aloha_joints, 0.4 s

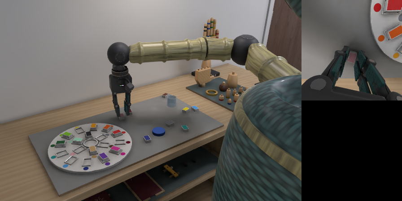R joints 97 21 87 93 97 90 -96, 752 67 52, 0 0 -100, 22 98 0, 25. Torso joints 473. Camera -166 452 578, 78 -44 -44, -49 -87 0
[1.699, 0.372, 1.524, 1.623, 1.687, 1.565, -1.669, 0.22, 0.473]

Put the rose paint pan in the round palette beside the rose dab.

[1.695, 0.367, 1.521, 1.619, 1.684, 1.561, -1.669, 0.22, 0.473]
